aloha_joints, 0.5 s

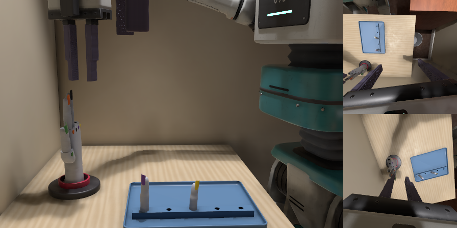R joints 108 14 -102 62 109 -92 -10, 560 -92 285, 0 0 -100, -83 55 0, 36. L joints 111 40 -85 83 -76 110 -133, 490 236 377, 0 0 -100, 0 100 0, 128. Torso joints 392. Base. Camera 538 687 351, -22 -96 -20, -98 22 1
[1.936, 0.699, -1.478, 1.451, -1.318, 1.924, -2.330, 1.00, 1.887, 0.246, -1.776, 1.088, 1.902, -1.604, -0.171, 0.28, 0.392, 0.000, 0.000, 0.000]

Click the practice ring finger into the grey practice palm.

[1.937, 0.699, -1.478, 1.450, -1.318, 1.924, -2.330, 1.00, 1.917, 0.192, -1.839, 1.295, 1.957, -1.483, 0.811, 0.28, 0.391, 0.000, 0.000, 0.000]
